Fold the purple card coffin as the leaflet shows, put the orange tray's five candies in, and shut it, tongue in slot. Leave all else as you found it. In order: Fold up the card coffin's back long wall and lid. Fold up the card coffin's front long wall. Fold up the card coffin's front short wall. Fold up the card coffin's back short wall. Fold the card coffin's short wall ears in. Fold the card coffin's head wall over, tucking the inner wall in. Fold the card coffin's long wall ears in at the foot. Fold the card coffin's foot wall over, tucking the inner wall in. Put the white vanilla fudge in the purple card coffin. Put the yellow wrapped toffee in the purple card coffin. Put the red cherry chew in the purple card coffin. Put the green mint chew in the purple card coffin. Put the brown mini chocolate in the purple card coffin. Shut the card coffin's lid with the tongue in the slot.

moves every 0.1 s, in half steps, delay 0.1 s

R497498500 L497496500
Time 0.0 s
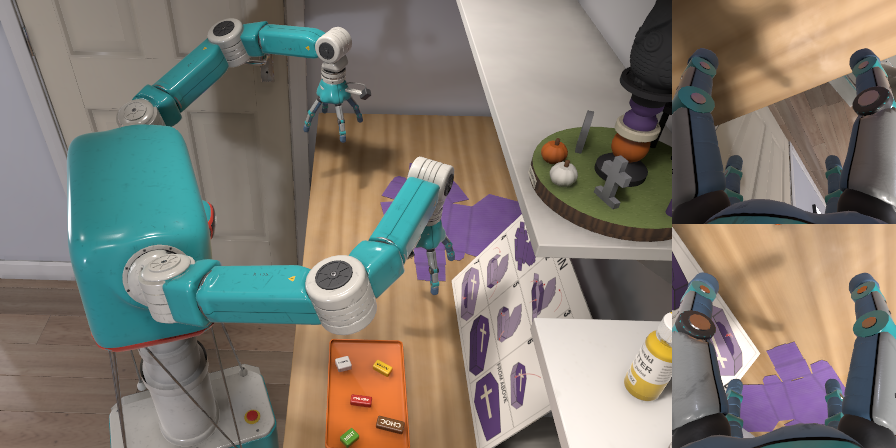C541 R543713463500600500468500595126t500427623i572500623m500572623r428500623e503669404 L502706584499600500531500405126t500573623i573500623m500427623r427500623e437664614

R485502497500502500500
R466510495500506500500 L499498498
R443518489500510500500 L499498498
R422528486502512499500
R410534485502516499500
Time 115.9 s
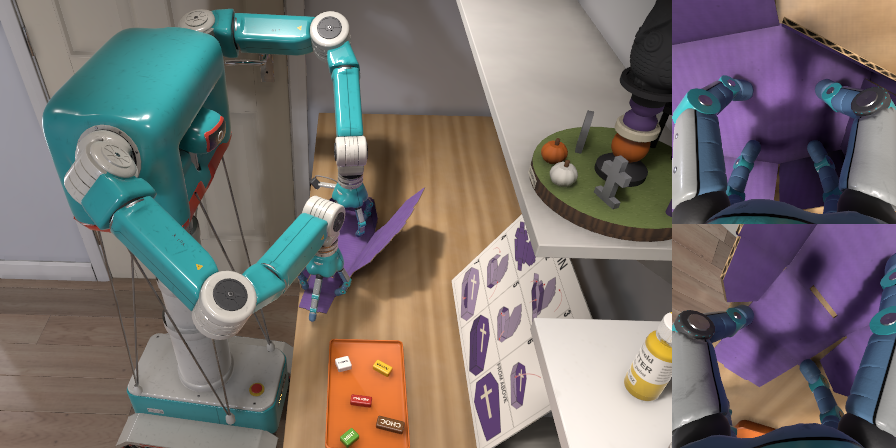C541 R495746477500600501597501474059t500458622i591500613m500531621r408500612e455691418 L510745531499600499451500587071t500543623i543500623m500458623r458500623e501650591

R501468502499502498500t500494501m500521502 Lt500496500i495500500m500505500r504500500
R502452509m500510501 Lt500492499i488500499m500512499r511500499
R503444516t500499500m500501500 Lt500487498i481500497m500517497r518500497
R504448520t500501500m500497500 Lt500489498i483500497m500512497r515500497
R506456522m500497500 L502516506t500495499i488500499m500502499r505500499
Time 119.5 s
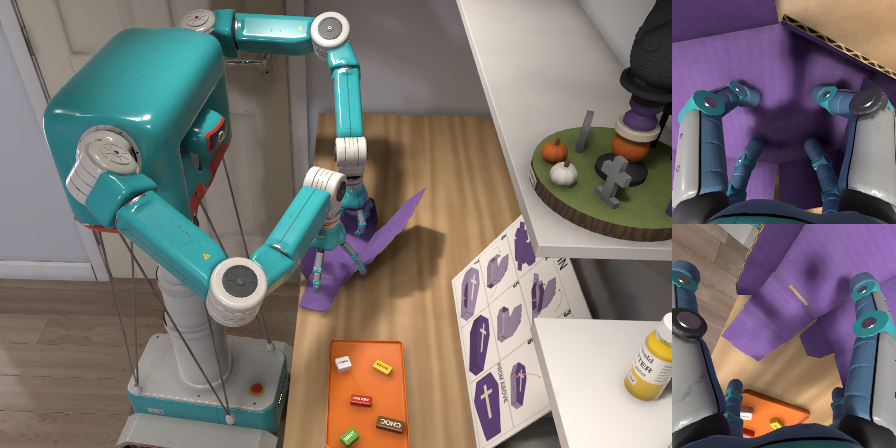C541 R496731482500600500596500473126t500417617i573500623m500582618r427500623e460685420 L510746532500600500451500587061t500538622i535500622m500463622r463500622e501650590

Rm500502500
Rm500502499
R499504498
R495512497500502500500
R495522497m500500499
R496530498500502500500m500499500
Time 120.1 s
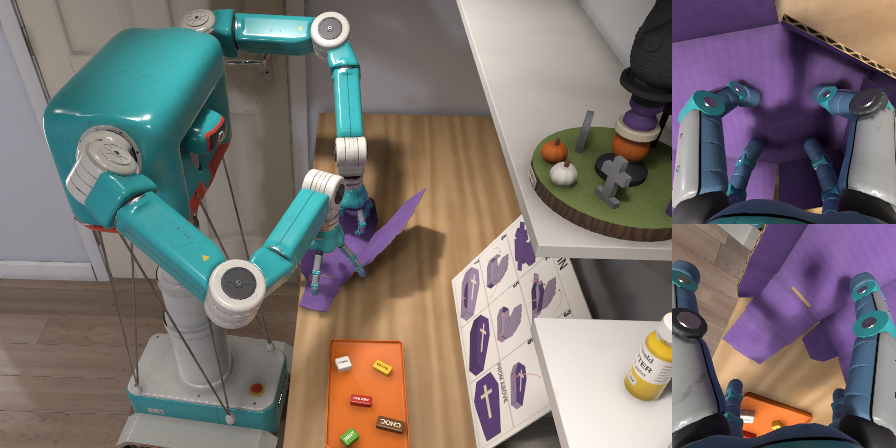C541 R496733481500600500596500473126t500417617i573500623m500584617r427500623e459686420 L510746532500600500451500587061t500538622i535500622m500463622r463500622e501650590

R498536501
R502538506e495512507
R504530507
R502522506
R500512503
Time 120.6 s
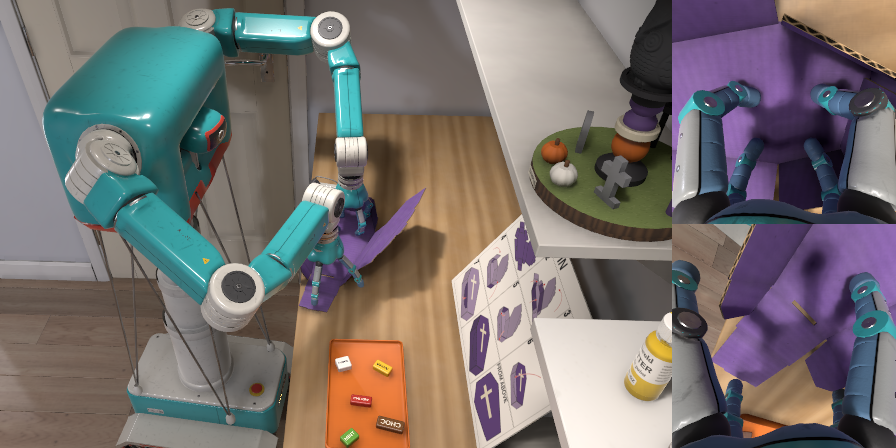C541 R496741482500600500596500472126t500417617i573500623m500583617r427500623e458690421 L510746532500600500451500587061t500538622i535500622m500463622r463500622e501650590

hold
hold
Rt500513506i496500500m500485506r504500500
Rt500523506i488500500m500477506r512500500
hold
Rt500512501i490500499m500485501r510500499
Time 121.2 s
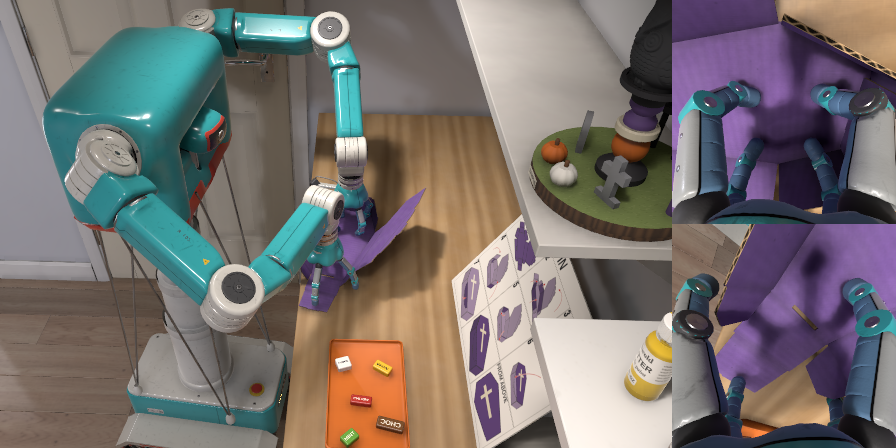C541 R495743483500600500596500472121t500433623i565500624m500567623r435500624e457690421 L510746532500600500451500587061t500538622i535500622m500463622r463500622e501650590

Rt500505500i489500500m500501500r510500500
Rt500504500i489500500r511500500
Ri488500500r512500500
Rt500497500i489500500r511500500
Rt500491500i488500500r511500500
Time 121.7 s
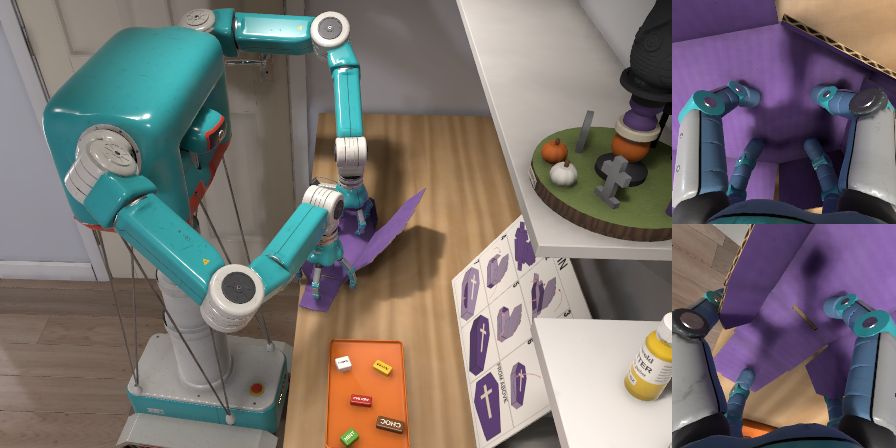C541 R495743483500600500596500472109t500442624i549500623m500565623r451500623e457690421 L510746532500600500451500587061t500538622i535500622m500463622r463500622e501650590

Ri488500500r512500500
Ri488500500r512500500
Ri488500500r512500500
Ri487500500r512500500
Ri487500500r513500500
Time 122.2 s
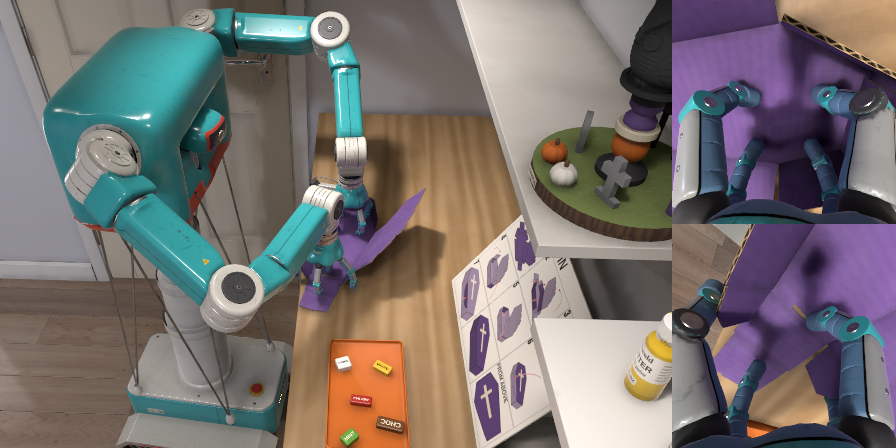C541 R495743483500600500596500472119t500433623i532500623m500565623r468500623e457690421 L510746532500600500451500587061t500538622i535500622m500463622r463500622e501650590

Ri487500500r513500500
Rt500514500i493500497m500490502r507500497
Rt500528500i480500489m500469502r520500489
Rt500538496i471500477m500451495r529500478
Rt500532494i472500478m500451490r528500478
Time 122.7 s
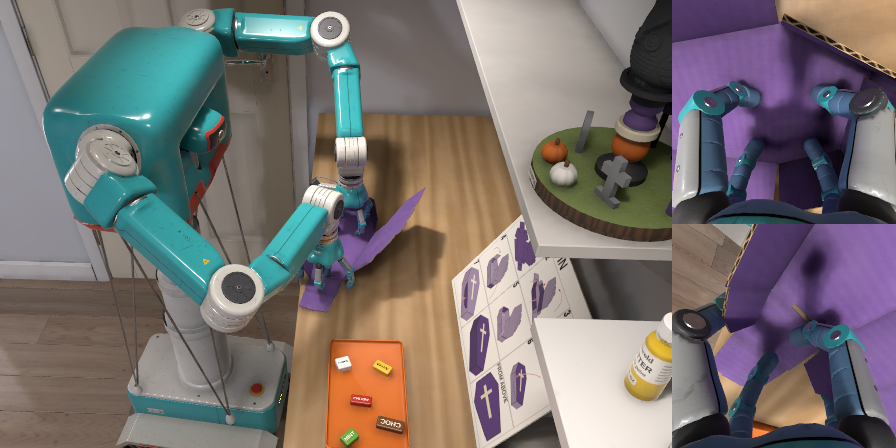C541 R496743483500600500596500472085t500452624i511500618m500550625r488500618e457690421 L510746532500600500451500587061t500538622i535500622m500463622r463500622e501650590

Rt500524493i481500487m500463486r519500487
R500498503t500525489i471500484m500476485r530500484
Rt500518492i475500486m500487491r526500486
Rt500510496i475500484m500494497
Rt500499503i486500487m500500501r515500486
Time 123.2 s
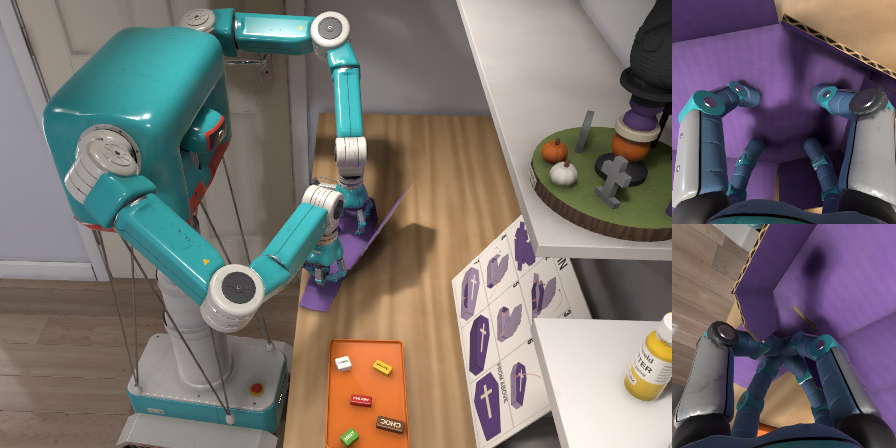C541 R495743483500600500596500472005t500490613i503500619m500509613r496500620e457690421 L510746532500600500451500587061t500538622i535500622m500463622r463500622e501650590

Rt500492507i494500494m500508505r507500493
hold
Rt500495503i494500495m500506503
Rt500499500m500502501r507500495
hold
hold
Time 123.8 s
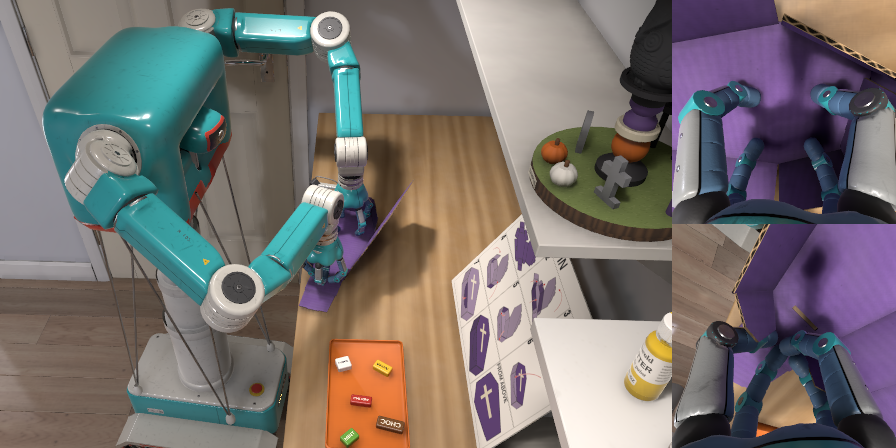C541 R495743483500600500596500472018t500484618i504500618m500515618r495500618e457690421 L510746532500600500451500587061t500538622i535500622m500463622r463500622e501650590

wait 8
R503500503504500499500
R502498506511500498500
R502498506522500494500
R504498507532500491500
R504500510536500490500
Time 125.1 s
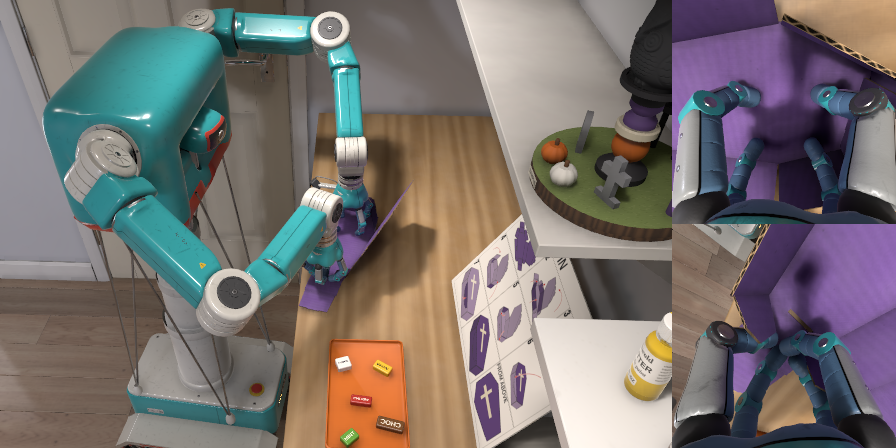C541 R496743484503600509596500472018t500484618i504500618m500515618r495500618e455692419 L510746532500600500451500587061t500538622i535500622m500463622r463500622e501650590

R505500512538500488500m500501500
R506498513531500489500
R505498515523500493500
R506498516515500495500
R505498515509500498500
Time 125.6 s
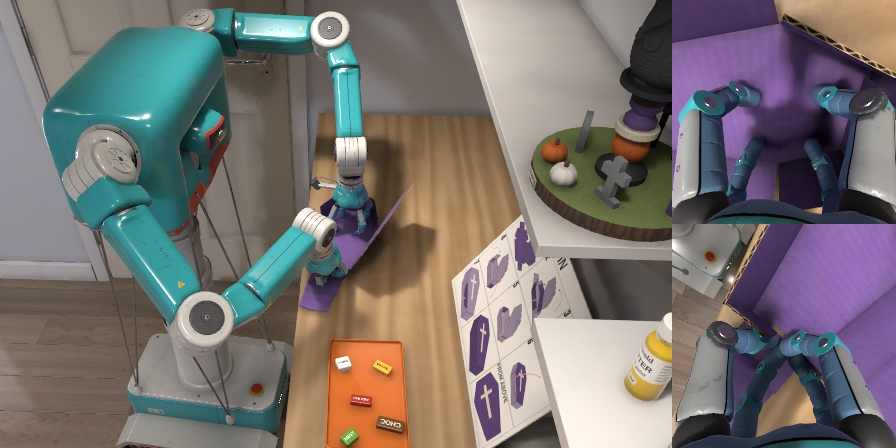C541 R497743488511592538596500472018t500484618i504500618m500516618r495500618e444697412 L510746532500600500451500587062t500538622i535500622m500463622r463500622e501650590

R503498513
R504498510
R504498507500500500500
hold
hold
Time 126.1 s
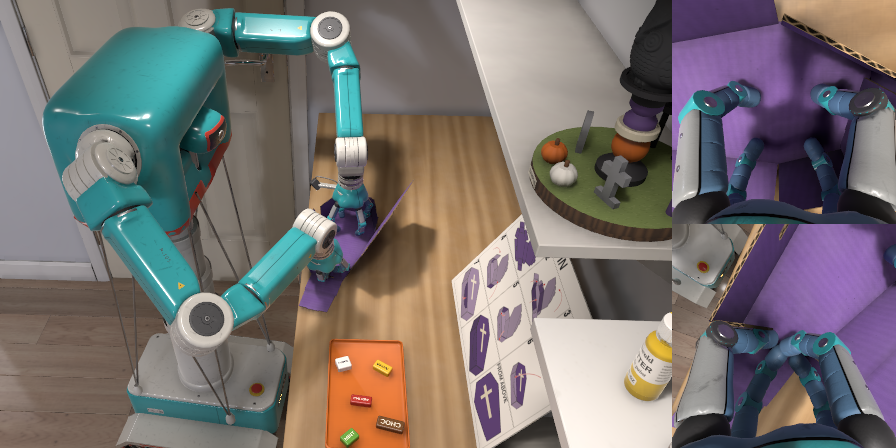C541 R498742491512590542596500472018t500484618i504500618m500516618r495500618e445698413 L510746532500600500451500587062t500538622i535500622m500463622r463500622e501650590

hold
R499498493i496500497r505500497
R496496483t500497502i505500501m500504503r496500501
R492492473t500493504i515500504m500507505r485500504
R490486464t500493504i518500505m500508505r482500505
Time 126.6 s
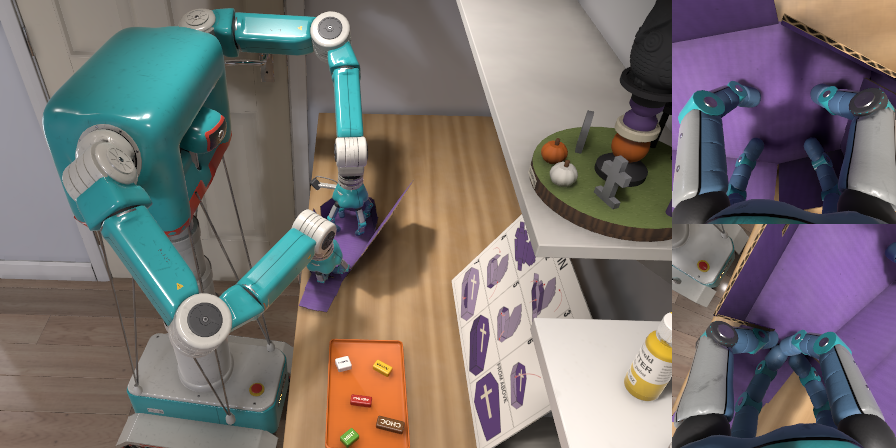C541 R497742489512590542596500472019t500484619i505500618m500516618r494500618e444698412 L510746532500600500451500587062t500538622i535500622m500463622r463500622e501650590

R487474448498500501500t500495503
R483466441496500501500
R485468447496500501500i504500501
R489476460
R494486478498500501500
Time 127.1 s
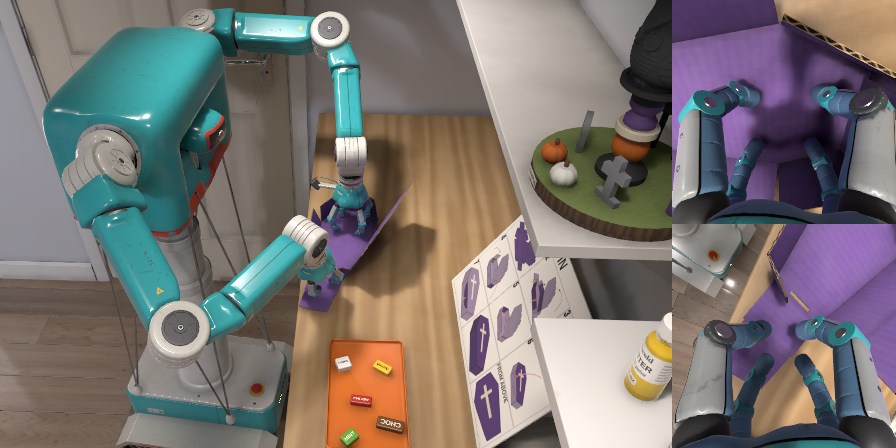C541 R493736476512591540596500472034t500476623i523500623m500524623r477500623e437692403 L510746532500600500451500587062t500538622i535500622m500463622r463500622e501650590

hold
hold
hold
Rt500480500i498500500m500512501r502500500
Rt500473502m500517503
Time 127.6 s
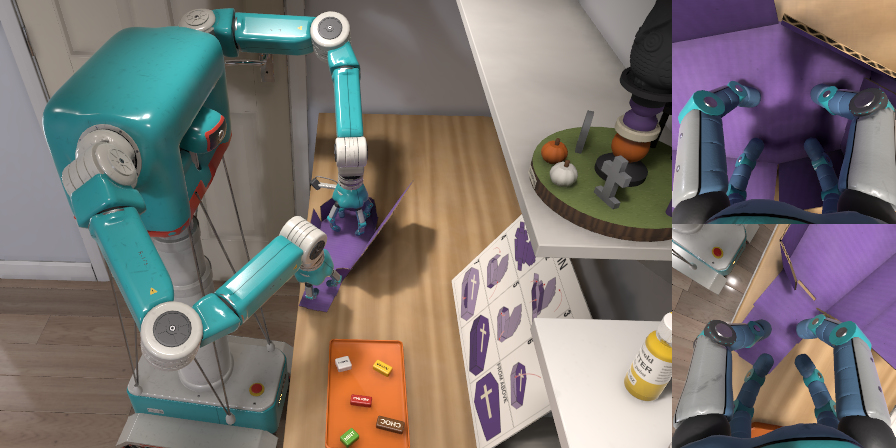C541 R492734473512591539596500472035t500476623i524500623m500524623r477500623e436690401 L510746532500600500451500587062t500538622i535500622m500463622r463500622e501650590

Rt500472501m500517503
Rt500473497m500518501
Rt500473493m500518500
Rt500474491m500518499
Rt500481493m500518497
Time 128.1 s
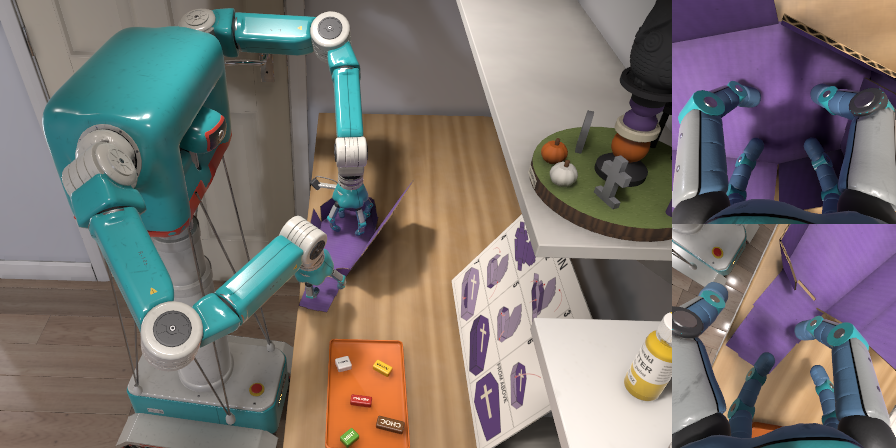C541 R492734473512591539596500472106t500431621i522500623m500550626r479500623e436690401 L510746532500600500451500587062t500538622i535500622m500463622r463500622e501650590

Rt500488495m500518496
Rt500491496m500518495
Rt500492496m500517493
Rt500493496m500517492
Rt500493496m500516491
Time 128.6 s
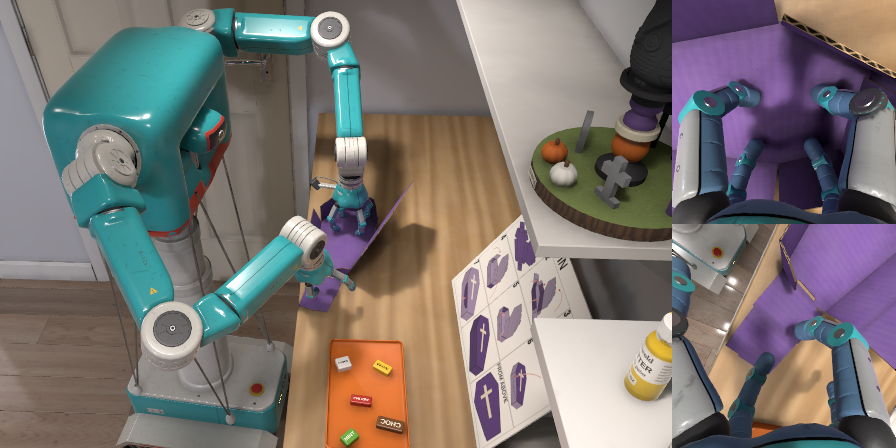C541 R492734473512591539596500472126t500413613i522500623m500574621r479500623e436690401 L510746532500600500451500587062t500538622i535500622m500463622r463500622e501650590

R500498497t500494496m500513492
R496506483496500501500t500494496m500510494
R489514469491500502500t500494495m500507495
R486522462488500505500t500494495m500505496
R487528464485502505500t500495495m500505496
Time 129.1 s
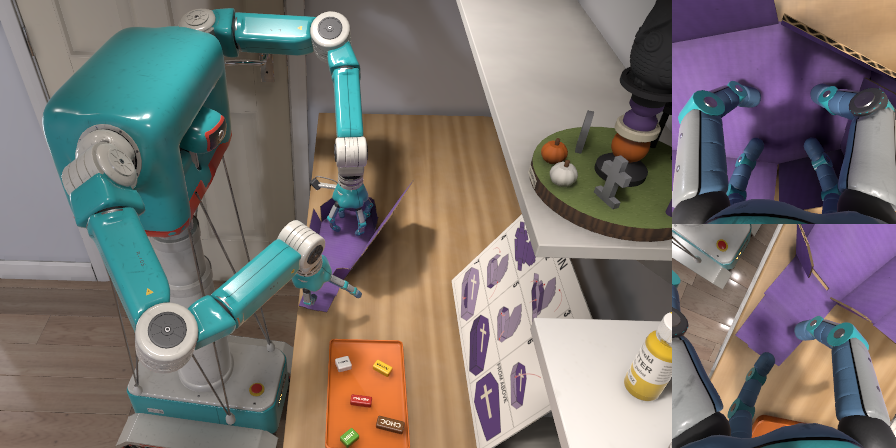C541 R491736469511593535596500472126t500403607i522500623m500593610r479500623e434689400 L510746532500600500451500587062t500538622i535500622m500463622r463500622e501650590

R493530480484502506500t500496496
R500526497485500505500
R504520505487500503500
R504514505491500502500
R502508506496500501500
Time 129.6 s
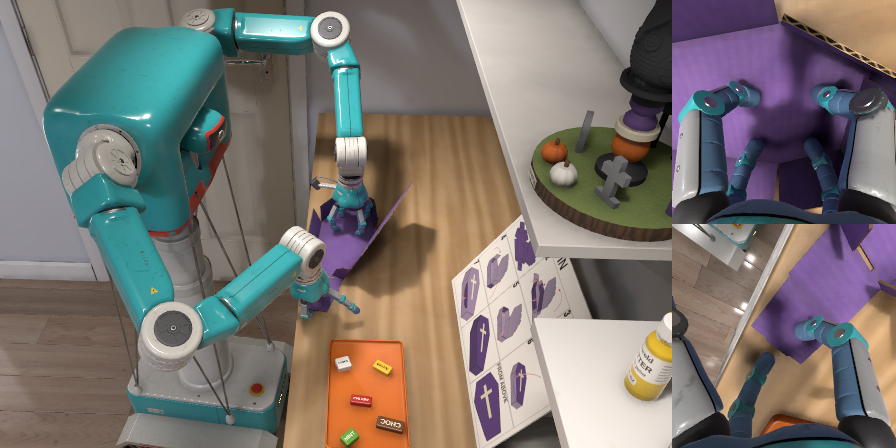C541 R490744465507597523596500471126t500398603i522500623m500596608r479500623e435690401 L510746532500600500451500587062t500538622i535500622m500463622r463500622e501650590

R502502506
R502498509506500498500r499500500
R502498509515500495500
R501496504527500492500
R501494502535498491500r499500501
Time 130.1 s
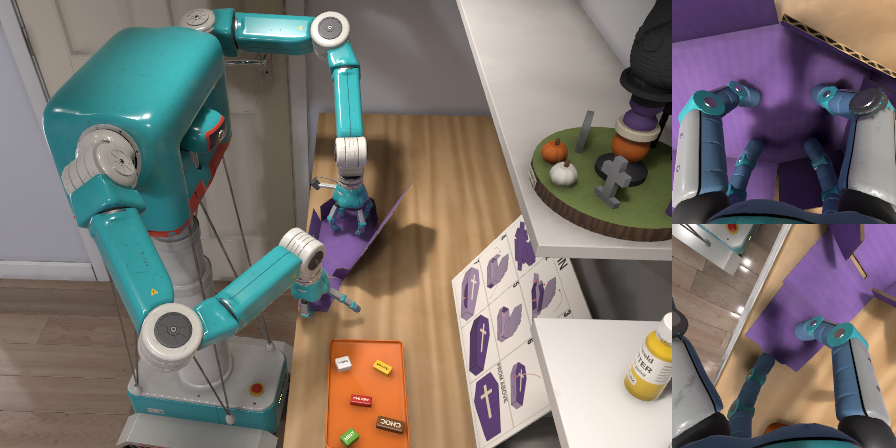C541 R490744467509595529596500471126t500398603i522500623m500596608r478500623e435691401 L510746532500600500451500587062t500538622i535500622m500463622r463500622e501650590

R503494503526500493500
R504494507512500495500r502500501
R506496516r504500501
R508500525498500501500r508500499e522502510
R510506533488500505500r513500497
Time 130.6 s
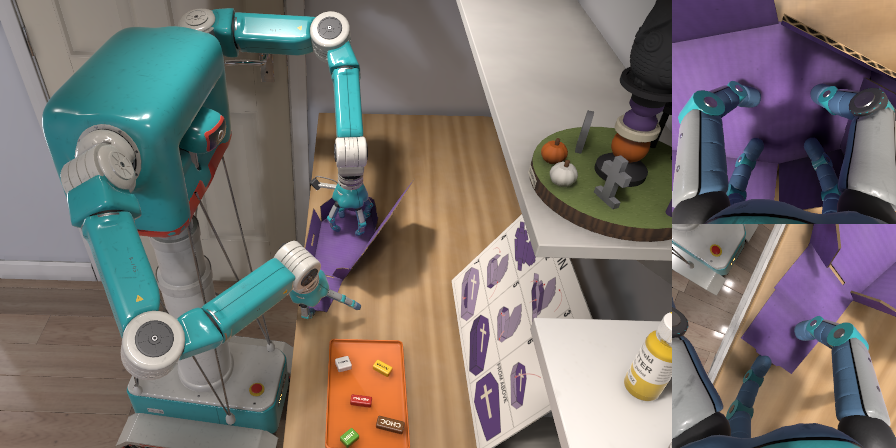C541 R490742468513590542596500471126t500398603i522500623m500596608r473500625e428692398 L510746532500600500451500587062t500538622i535500622m500463622r463500622e501650590

R512510538477498507500r515500496
R508512533464498513500
R505512524452500515500
R506508522448500516500
R506502522446500517500
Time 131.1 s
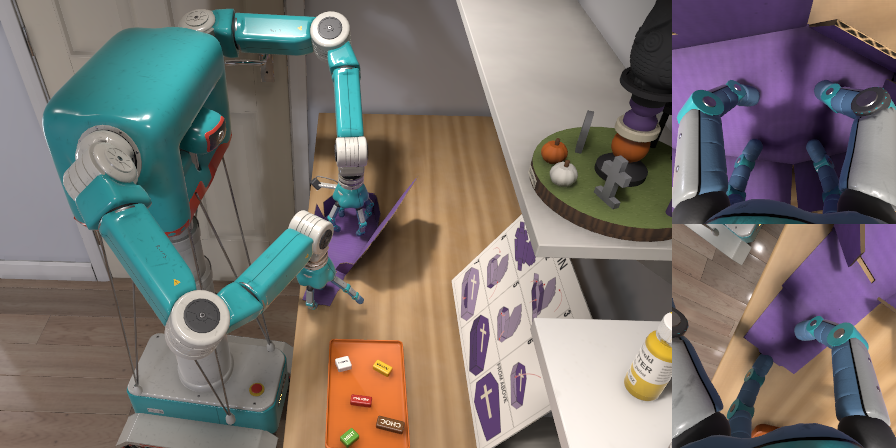C541 R492745473503599510596500471126t500398602i522500623m500596608r476500624e445691408 L511746532500600500451500587068t500542623i536500622m500461623r459500623e501650590

R506496522448500516500r511500496e581480584
R506492522452500515500i501500501r512500495e575464580
R507490526461500510500i504500503r514500495e566460576
R508492530470500508500i506500503e552464569
R509494532481500506500i507500504r516500495e536476556
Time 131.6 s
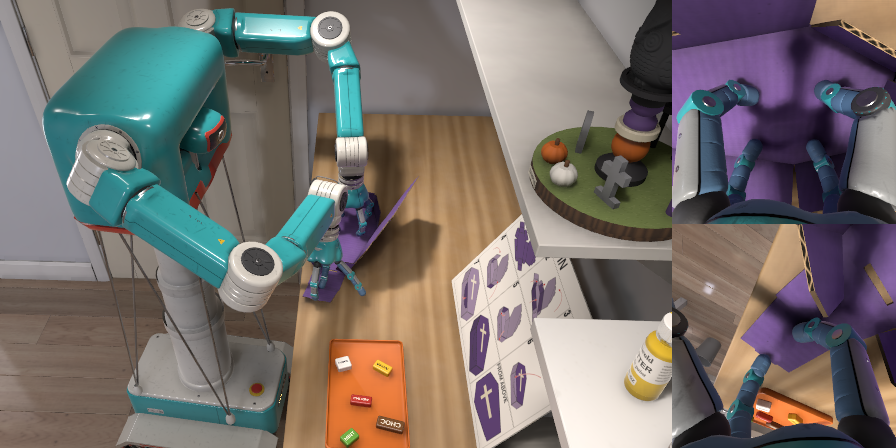C541 R493743476490594467596500471126t500398602i520500623m500596608r472500626e465684428 L511746532500600500451500587068t500542623i536500622m500461623r459500623e501650590

R509494532i507500503e523482538
R508494530509498498500i504500501r521500494e512480511
R507494526525498492500i501500499e496490480
R506492519542500487500i498500497e477500446
R505492515555500484500i497500498
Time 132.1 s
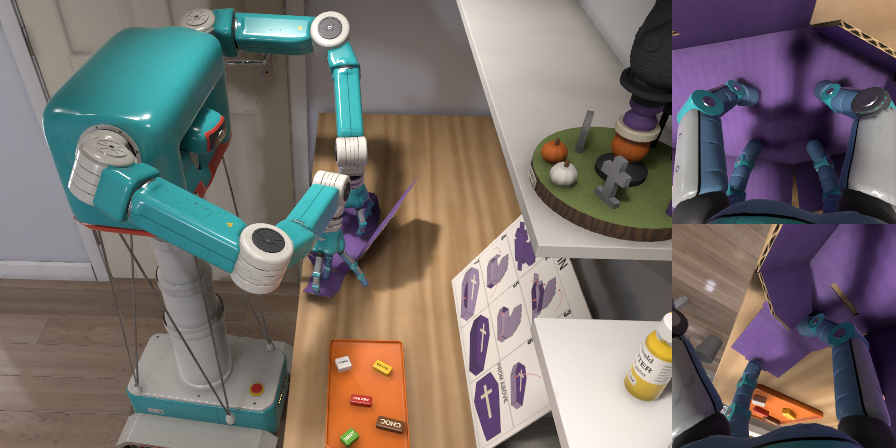C541 R494742481492595471596500471126t500398602i525500625m500596608r456500628e470679433 L511746532500600500451500587068t500542623i536500622m500461623r459500623e501650590

R503490516559498483500e442524418
R503490516558498481500i498500500e434532424
R505492515549498484500i499500500
R504492510538498488500
R502494511523498493500
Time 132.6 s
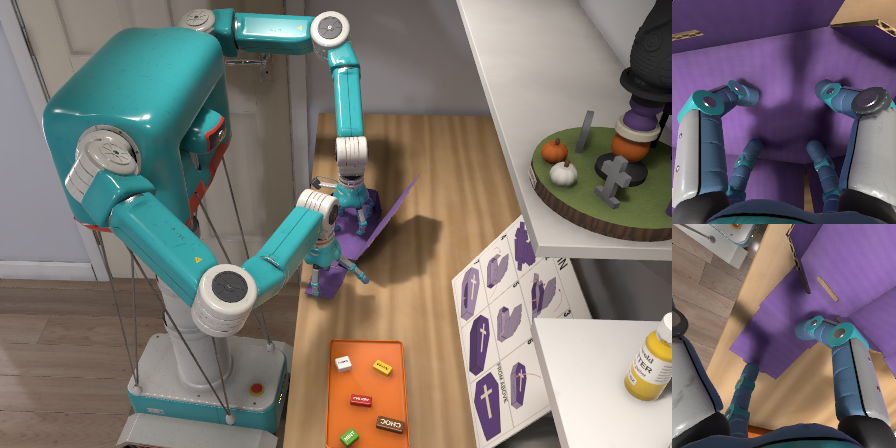C541 R495740483505599516596500471126t500398602i522500623m500596608r456500628e456683414 L511746532500600501451500587068t500543623i536500622m500461623r459500623e501650590

R502496511r527500495
R501496504510500496500r521500496
R499496496515500495500r517500497
R494494484517498496500
R492494478519498494500
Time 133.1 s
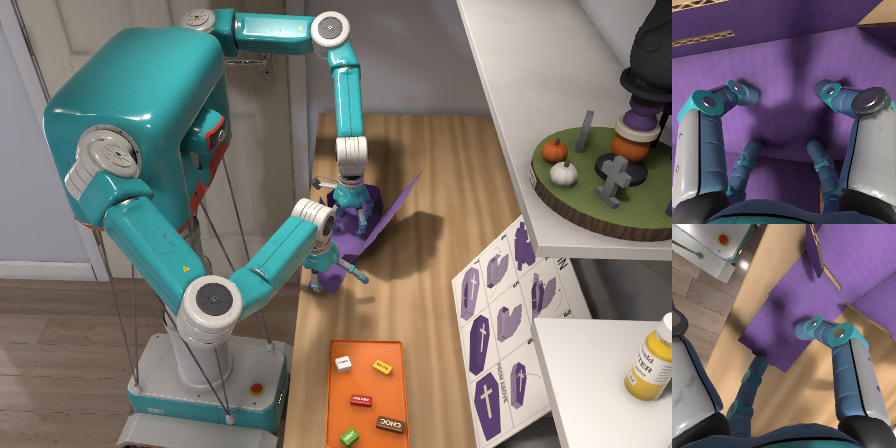C541 R495739482509596527596500471126t500398602i522500623m500596608r469500627e450684409 L511746532500600500451500587068t500543623i536500622m500461623r459500623e501650590

R492500475r510500498
R493506474503500500500r506500498
R494512478497500503500r504500499
R497518484494500502500
R498512491
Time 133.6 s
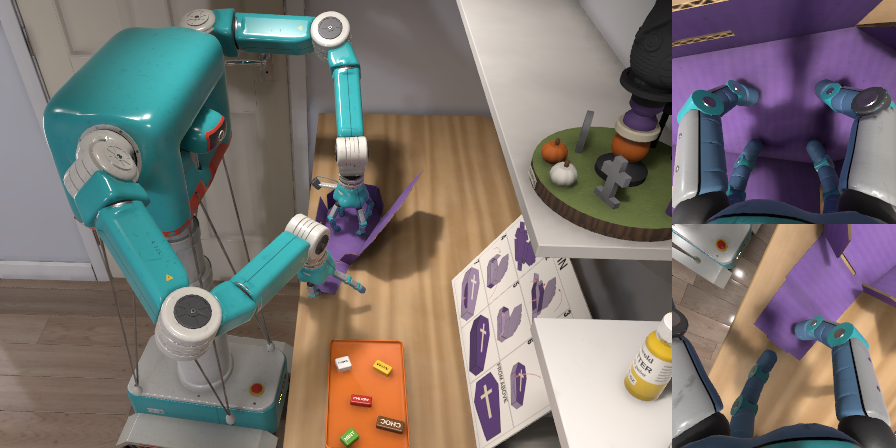C541 R493740476510594532596500471126t500398602i522500623m500596608r482500624e443684402 L511746532500600500451500587068t500543623i536500622m500461623r459500623e501650590

R499504498
hold
hold
R502504499497500500500
R500510497
R500508497498500501500
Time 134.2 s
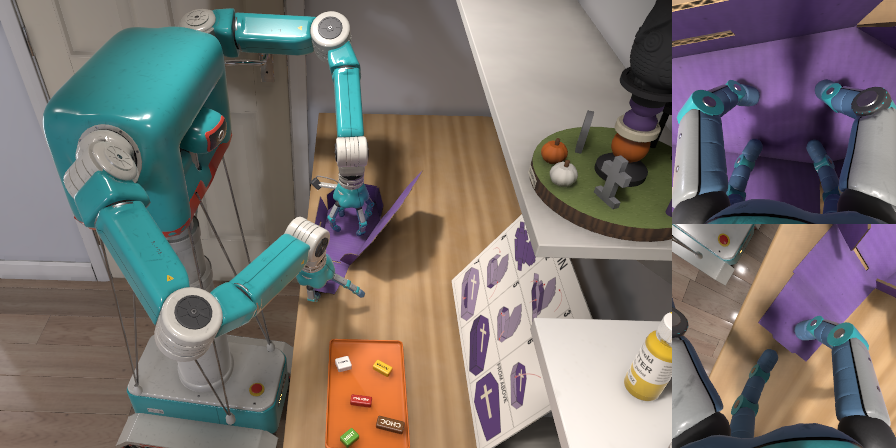C541 R493742475509595530596500472126t500398602i522500623m500596608r483500624e443685403 L511746532500600500451500587068t500543623i536500622m500461623r459500623e501650590

hold
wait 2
Ri511500500r493500499
Ri517500503
Ri517500503r493500499
Ri517500501r491500499
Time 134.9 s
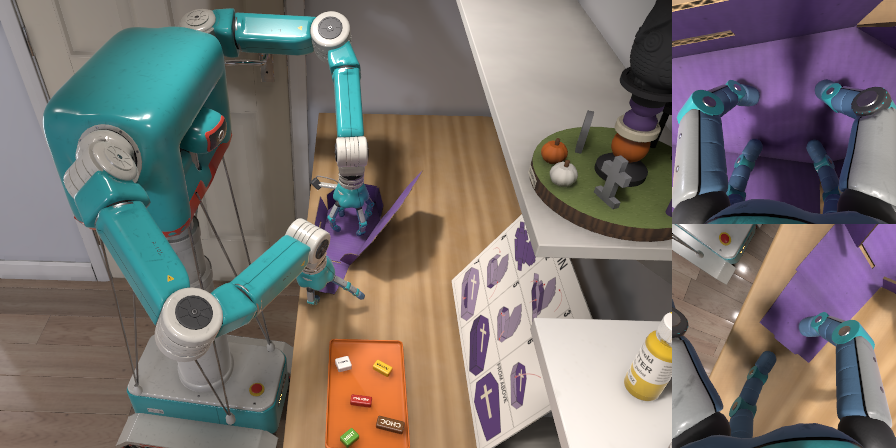C541 R492743475509595530596500472126t500398602i530500624m500596608r479500624e443685403 L511746532500600500451500587068t500543623i536500622m500461623r459500623e501650590

Ri518500500r493500500
Ri518500499
Ri518500498
Ri515500497
Ri512500498
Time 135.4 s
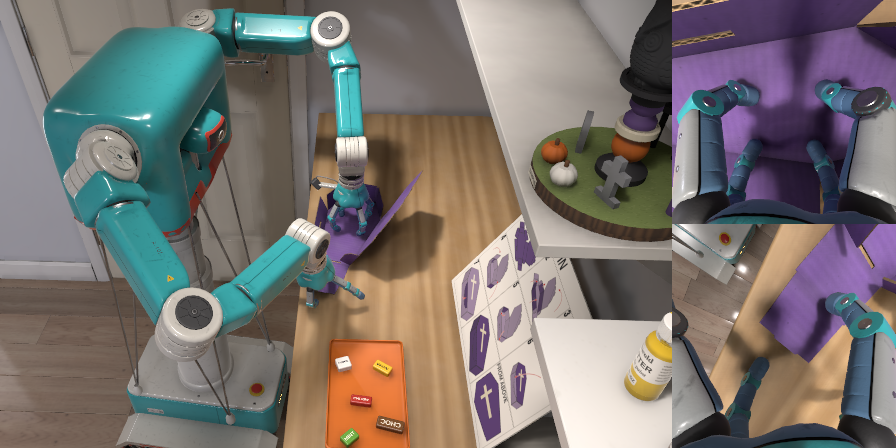C541 R492743475509595530596500472126t500398602i556500625m500596608r471500623e443685403 L511746532500600500451500587068t500543623i536500622m500461623r459500623e501650590

Ri508500499
Ri506500499
Ri506500499
R501496502t500501501i506500499
R503482503497500500500t500503502i505500499 L496512501
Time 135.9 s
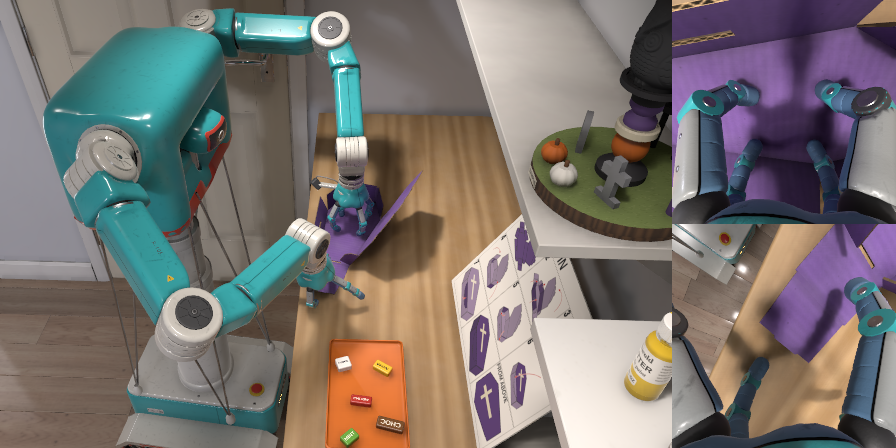C541 R492743475509595530596500472126t500398603i569500623m500596608r471500623e443685403 L511746532500600500451500587068t500543623i536500622m500461623r459500623e501650590

R504466507496500501500i506500498 L496506501
R508464525487500503500t500503502 L496496501
R513468542478500506500 L496488501
R515476553471500506500 L499484508i505500500m500498500r499500500
R516484555468500506500 L503482519e500482516
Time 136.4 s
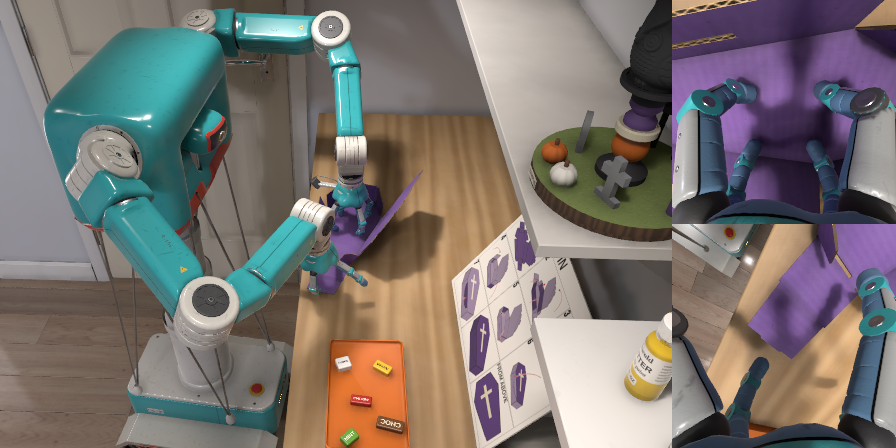C541 R494737480507598521596500472126t500402605i577500621m500596608r470500623e451682408 L510745532500600500451500587068t500541623i539500623m500460623r459500623e501649591

R512488548474500507500 L505488530m500499500
R508492533481500506500 L507494539500502500500
R503496516489500502500 L505500543
L507500539
L505504527
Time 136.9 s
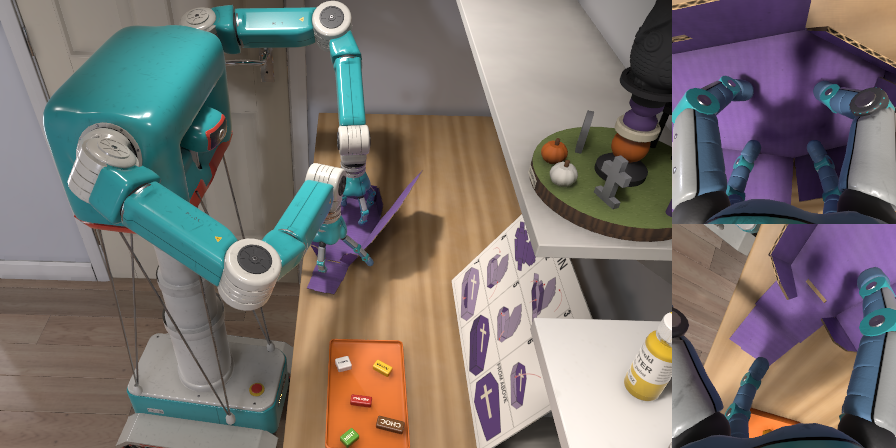C541 R498734490502600499596498472126t500402606i578500621m500596608r470500623e465679425 L512743540500600500452500587069t500541623i542500623m500459623r458500623e501646598

R497498500 L502510514
L500514506
L498516501
L497514500
L498516501i500500501e502506490
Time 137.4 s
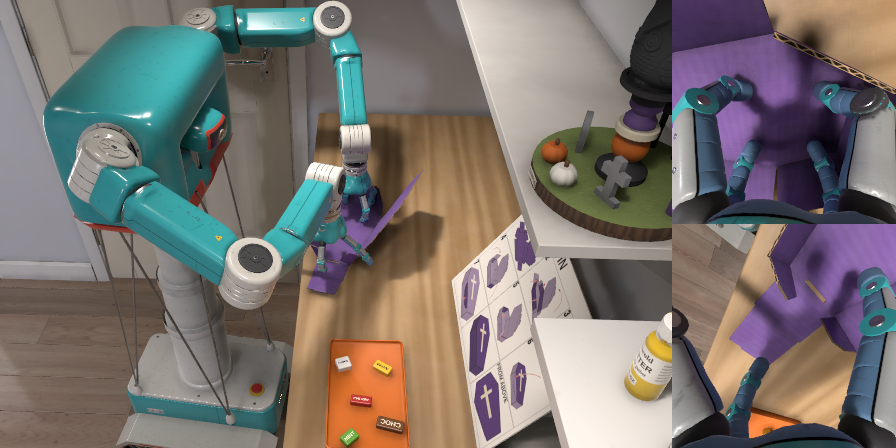C541 R497734490502600499596498472126t500402606i578500621m500596608r470500623e465679425 L513745544500600500452500587069t500541623i542500622m500459623r458500623e501648601

Lt500501500e501506492
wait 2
Li499500502
Lr500500501
Rt500503503i503500499m500499502r490500502 Lm500499501
Rt500511510i510500495m500491508r469500502 L498516501t500501501
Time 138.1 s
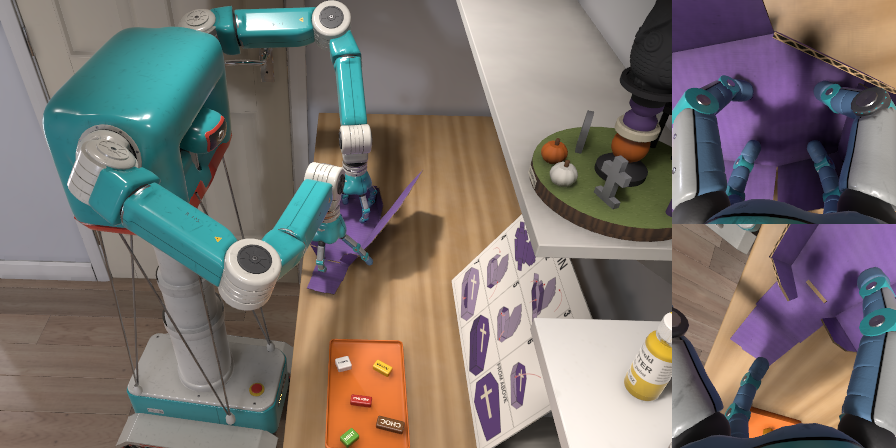C541 R497734490502600499596498472126t500402606i578500621m500596608r470500623e465680425 L513746544500600500452500588069t500541623i542500622m500459623r458500623e501648600

Rt500519514i514500492m500481513r447500493
Rt500521514i513500491m500478514r450500488
Rt500515509m500484509r466500487
Rt500508504i504500496r484500491
Rm500496502r490500492 Li500500502
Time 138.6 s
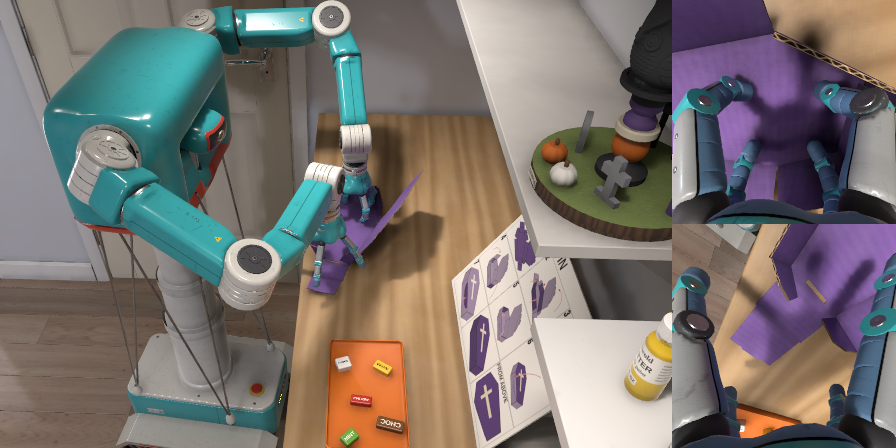C541 R497734490502600499596498472126t500424622i592500612m500577621r414500617e465680425 L513745544499600500452500588069t500542623i542500623m500459623r458500623e501647600

Ri505500496r495500496
Rt500504500m500495500r495500495 Lt500501500
R502502499t500512500m500487500 Lr501500500
R502506499
R500512500t500510500m500490500
